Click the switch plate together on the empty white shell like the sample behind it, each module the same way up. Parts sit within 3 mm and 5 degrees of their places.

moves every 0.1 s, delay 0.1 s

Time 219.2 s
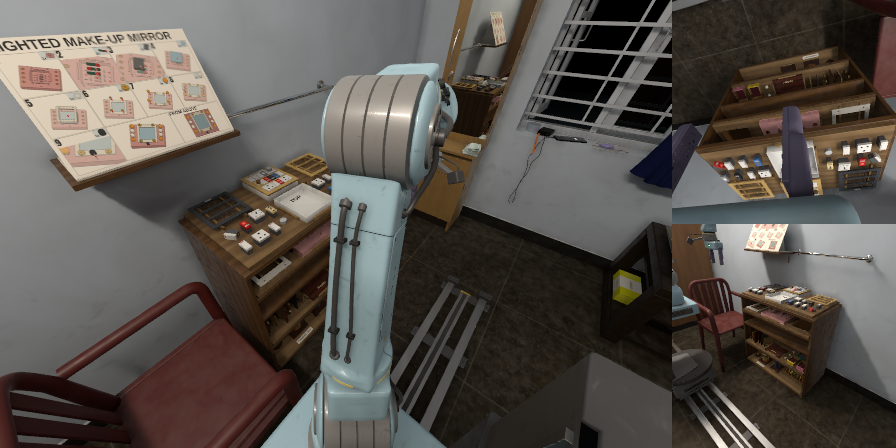C540 R547591383500600500436500424072e511524312 E450540

hold
B500496500
B500486500
B500472500
B501458500
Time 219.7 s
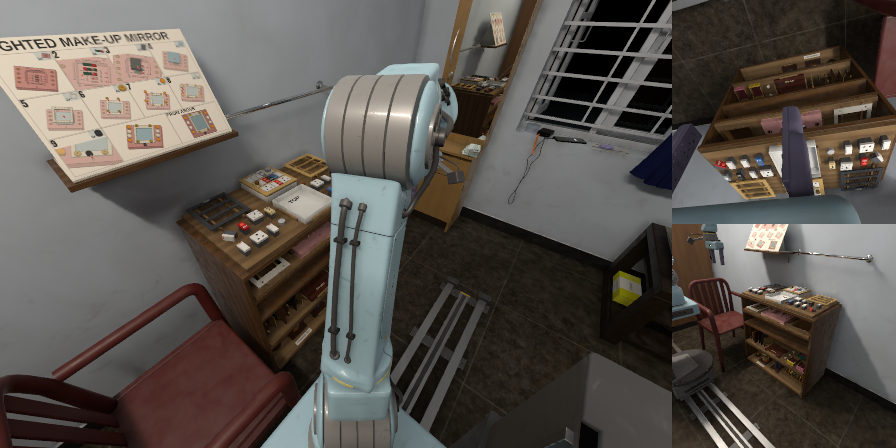C540 R548591383500600500436500424072e512524312 E450540

B501449500
B501443501
B501441501
B500443500
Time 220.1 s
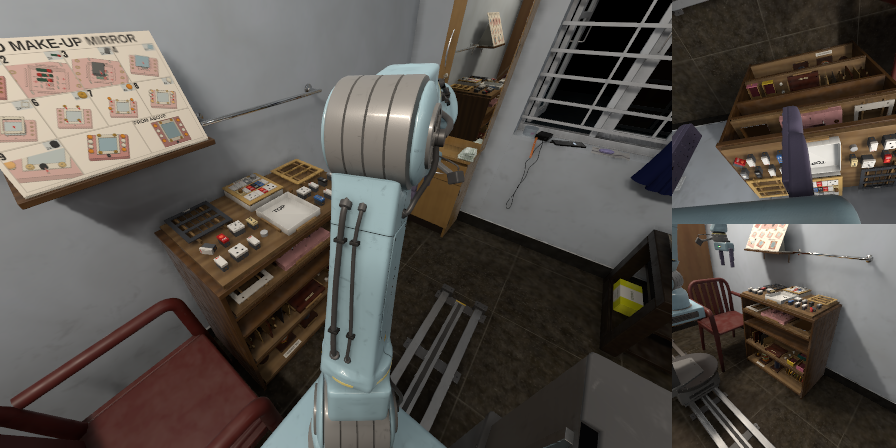C540 R547592383500600500436500423072e509524309 E450540

B500449500
B501458500
B501469500
B500483500
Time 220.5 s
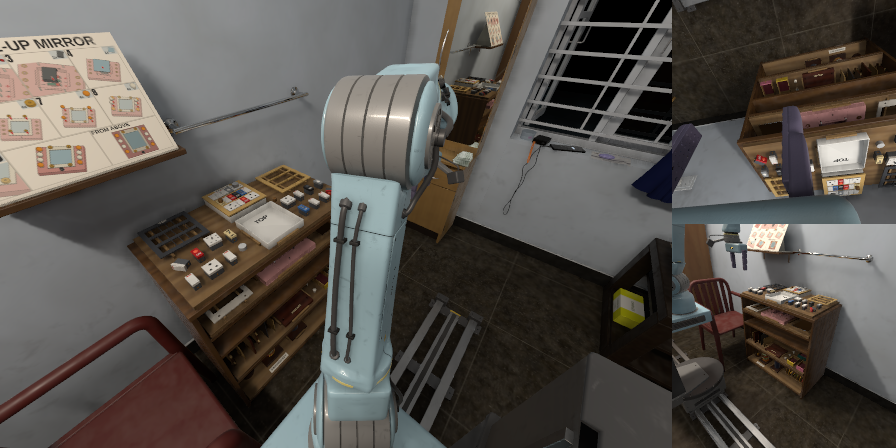C540 R547592383500600499436500423072e511524312 E450540

hold
hold
hold
hold
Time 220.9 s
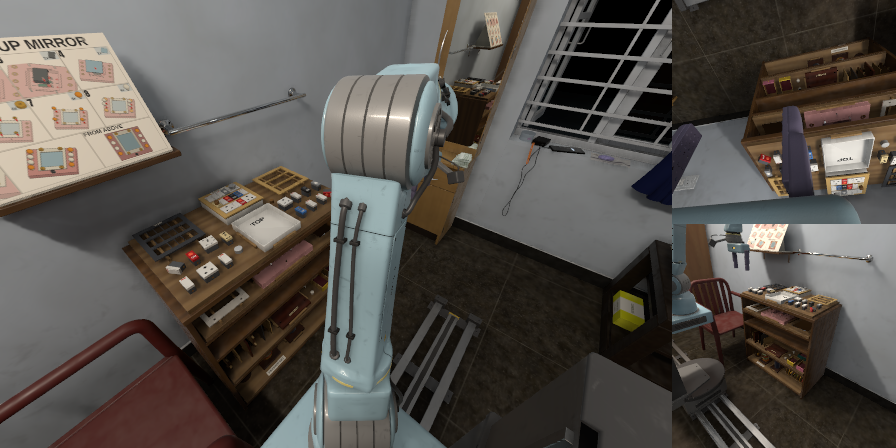C540 R547591383500600500436500423072e511524312 E450540

hold
E501500
E516500
E545500
E579500
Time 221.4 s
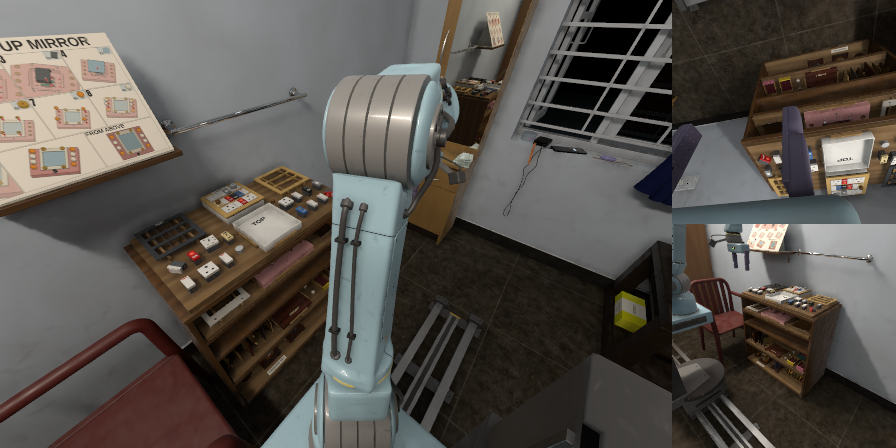C540 R553591382500600500433500426072e514524312 E452540

E605500
E615500
E606500
E579500
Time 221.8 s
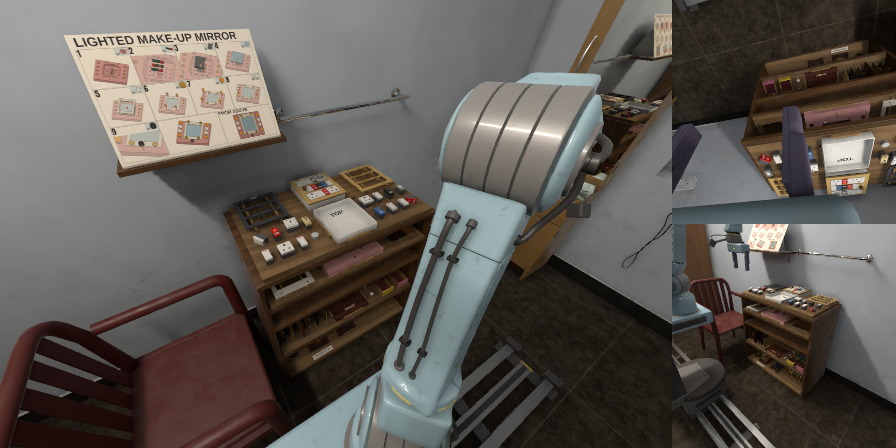C540 R612591345500600500408500461072e548524298 E477540

hold
hold
hold
hold
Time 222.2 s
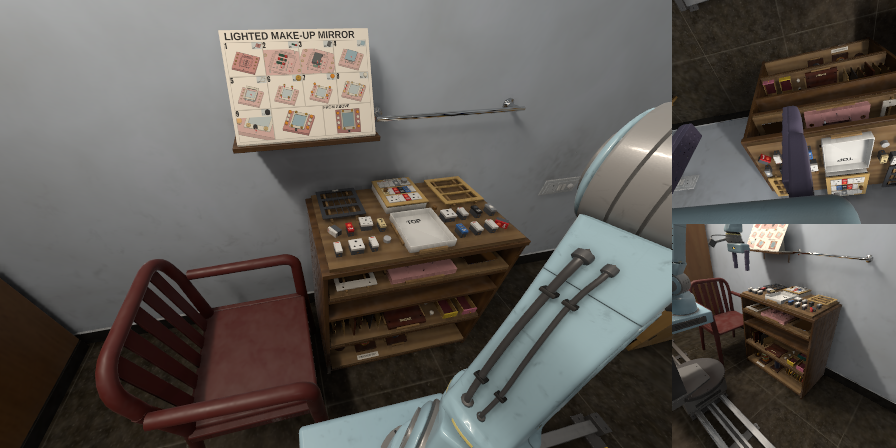C540 R634591319500600500402500481072e562524286 E489540

hold
hold
hold
R498502505500498500500
R495505512500494500500
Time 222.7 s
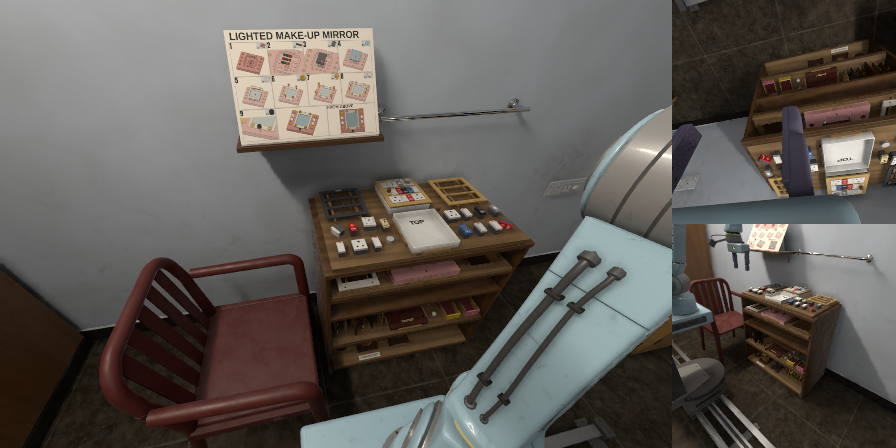C540 R634592321500600500402500479072e562524286 E489540

R490511524500489500500
R487515533500485500460
R484517539500483500500
R482519543500481500500
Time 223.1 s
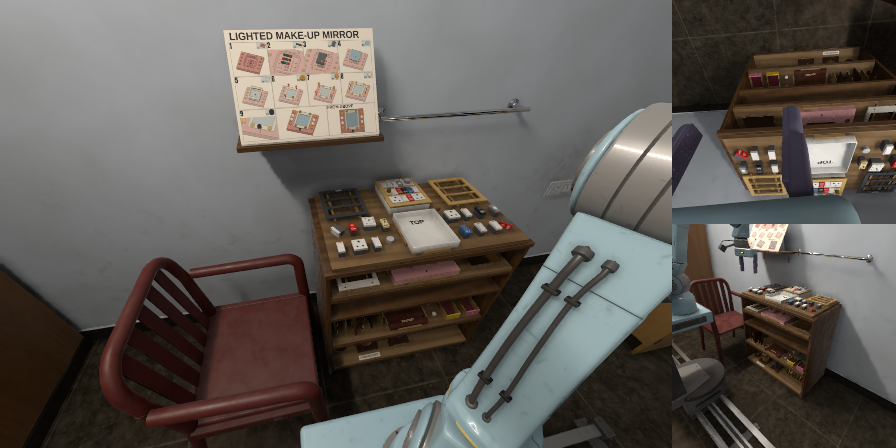C540 R628598335500600500410500457056e562525291 E489540

R481520545500480500500
R482520544500480500500
R482520545500480500500
R482519545501480500500
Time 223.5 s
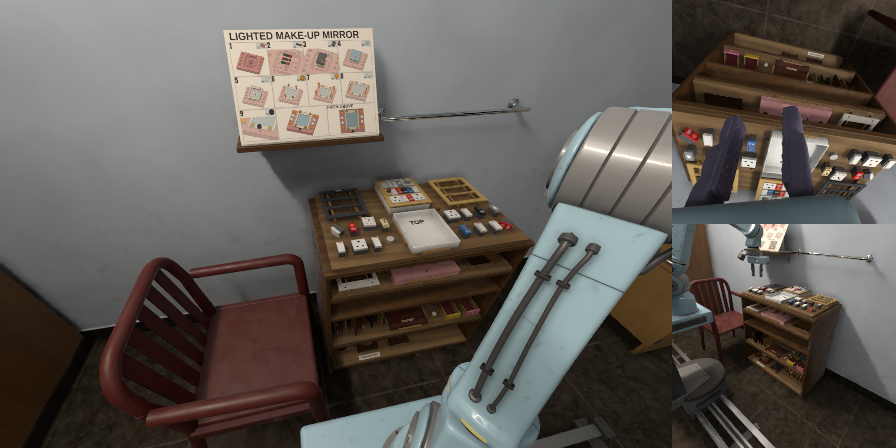C540 R621606352500600499425499434032e564529301 E489540

R481519545501479500500
R482520544500480500500
R482520545500480500500
R482520545500480500500
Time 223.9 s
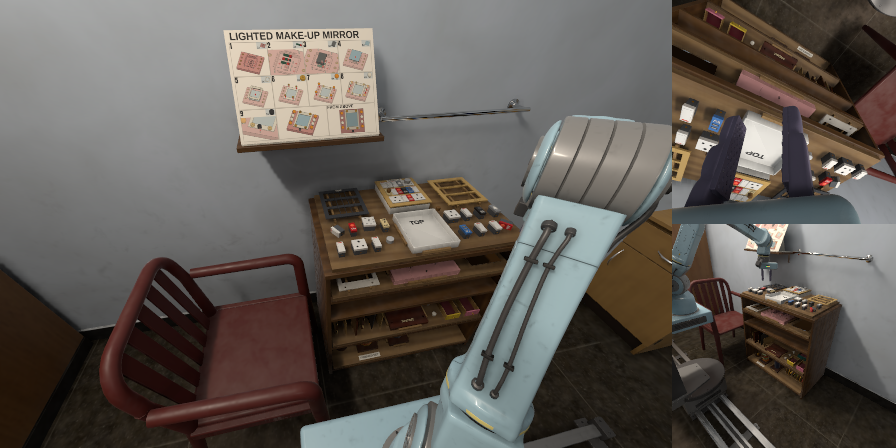C540 R613615372500600499448499414032e566535312 E489540

R482519544501480500500
R482520544501480500500
R482520544500480500500
R481519544500480500500
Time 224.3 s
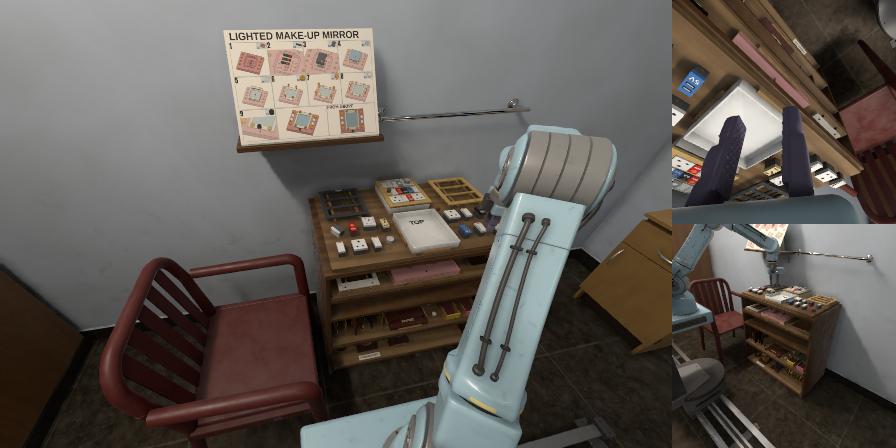C540 R605623391500600499477499403032e568544325 E489540

R482519544501480500500
R482520544501480500500
R483519541500481500500
R485516536500484500500
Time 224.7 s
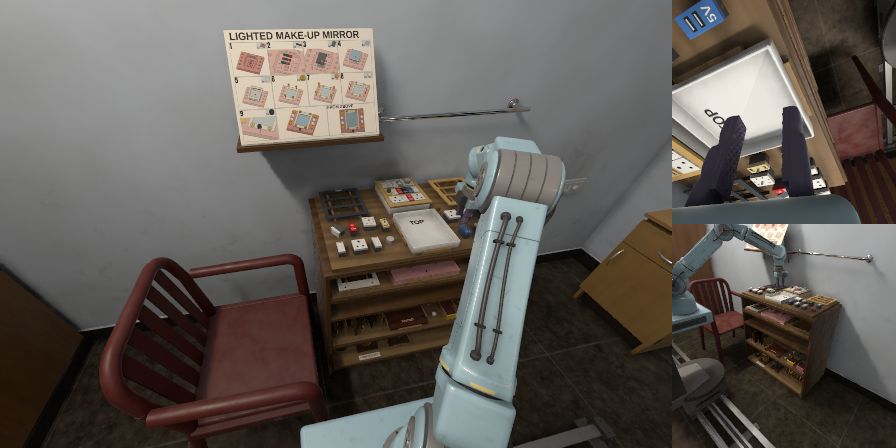C540 R598632410500600499507499400032e569556338 E489540

R489511526501488500500
R494507516501493500500
R498502507500497500500
R499501502500499500500
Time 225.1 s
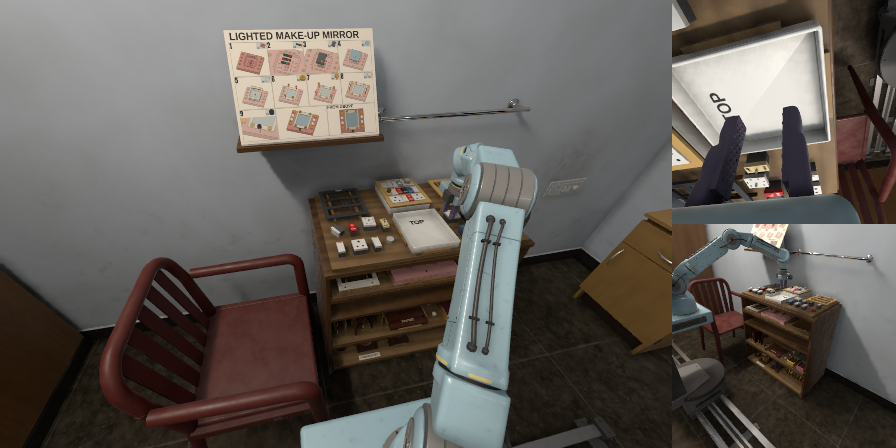C540 R594635418500600500519500402032e569563344 E489540

R500501500
hold
R499500500
R496496501
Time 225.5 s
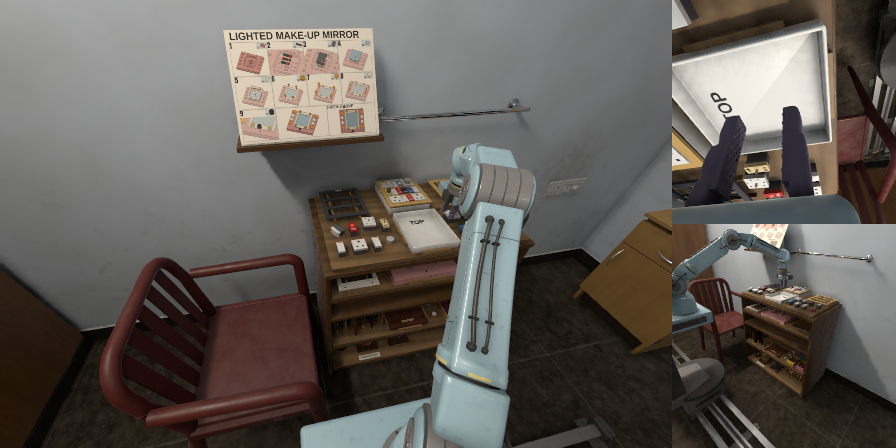C540 R594635418500600500519500402032e569563344 E489540

R489493503
R476498508
R462505512501500500500
R454509515502500500500
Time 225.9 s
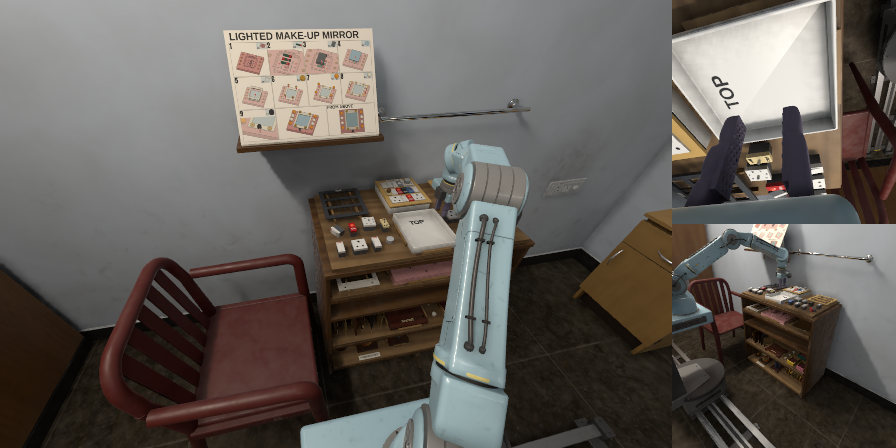C540 R584635422500600501519501402032e564563345 E489540

R450509516
R448510516501499501500
R448510516502499501500e471507510
R449509516e470509510
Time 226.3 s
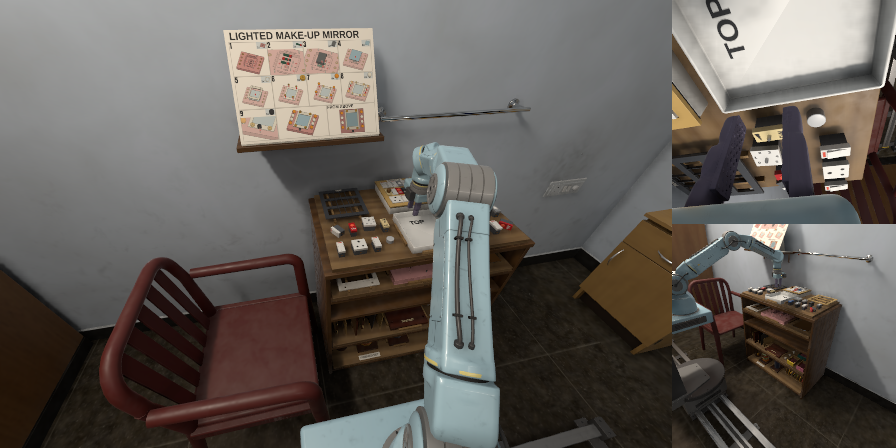C540 R562639429499600503520503402032e552565349 E489540

R449509516501500500500
R449510517501500500500
R449510516502500500500
R449510516502500501500
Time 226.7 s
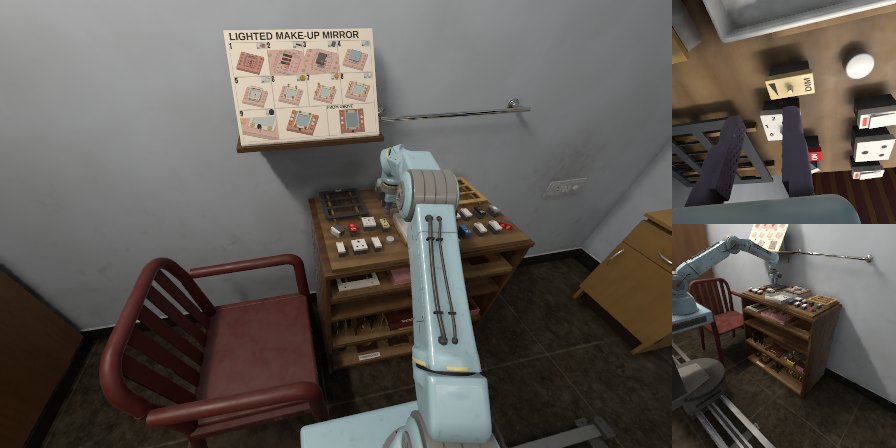C540 R540643436499600505520505402032e540572354 E489540

R449510516502500501500
R452510515
R458511513501499500500
R470509510
